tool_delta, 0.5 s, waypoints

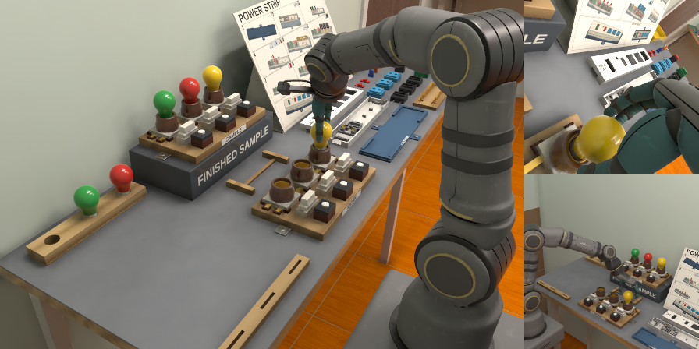R 121 477 904, 0 100 -1, 22 1 98, 53, tips 13 6 105, 20 72 105, 5 72 106. Base. Camera 578, 0 54 84, 100 0 0

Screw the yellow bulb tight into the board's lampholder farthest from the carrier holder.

R499501498499500403501t500500500i500500500m500500500 B500500500
